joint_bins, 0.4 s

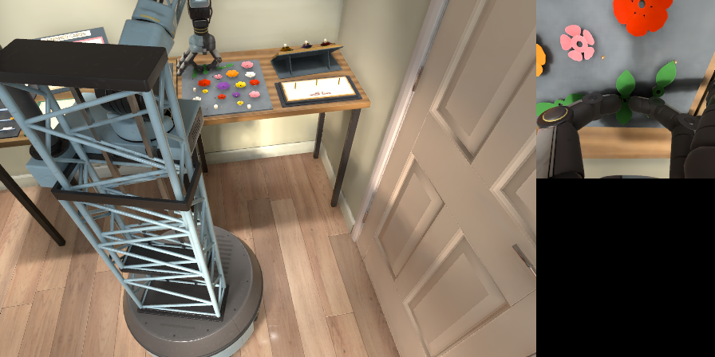R joints 11 56 20 93 -24 35 -87, 775 46 817, -1 4 -100, -29 95 4, 9, tips 0 -18 158, 30 118 163, 0 14 160, -30 118 163. Torso joints 562. Camera -615 -398 1691, 65 7 -75, 11 -99 0

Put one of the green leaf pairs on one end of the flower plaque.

135 110 135 133 133 142 124 0 128 128 128 128 125 130 128 128 128 128 125 130 128
